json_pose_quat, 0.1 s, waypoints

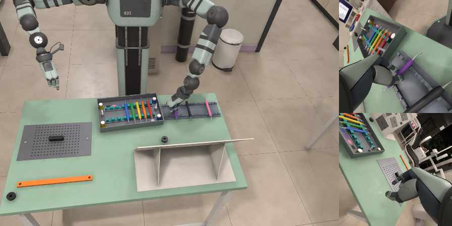R 414 -368 141, 0 0 -100, 94 33 0, 13, tips 12 21 104, 12 58 106, 5 37 62, -8 33 55. L 483 174 21, 0 24 -97, -2 97 24, 0, tips 12 -29 105, 14 -48 106, 5 -37 61, -8 -34 54. Base. Camera 1339 -84 1048, -62 17 -77, 14 98 11
{"right": {"position": [0.414, -0.368, 0.141], "rotation": [0.000, -0.577, -0.817, -0.002], "gripper": 0.013, "thumb": [0.012, 0.021, 0.104], "index": [0.012, 0.058, 0.106], "middle": [0.005, 0.037, 0.062], "ring": [-0.008, 0.033, 0.055]}, "left": {"position": [0.483, 0.174, 0.021], "rotation": [0.001, 0.009, -0.992, -0.122], "gripper": 0.000, "thumb": [0.012, -0.029, 0.105], "index": [0.014, -0.048, 0.106], "middle": [0.005, -0.037, 0.061], "ring": [-0.008, -0.034, 0.054]}, "base": [0.000, 0.000, 0.000]}

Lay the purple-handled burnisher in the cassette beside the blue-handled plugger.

{"right": {"rotation": [0.001, -0.580, -0.815, -0.003], "gripper": 0.014, "index": [0.012, 0.059, 0.105], "middle": [0.005, 0.037, 0.063], "ring": [-0.008, 0.034, 0.055]}, "left": {"position": [0.493, 0.156, 0.069], "thumb": [0.013, -0.041, 0.102], "index": [0.014, -0.039, 0.103], "middle": [0.005, -0.037, 0.057], "ring": [-0.008, -0.034, 0.051]}}
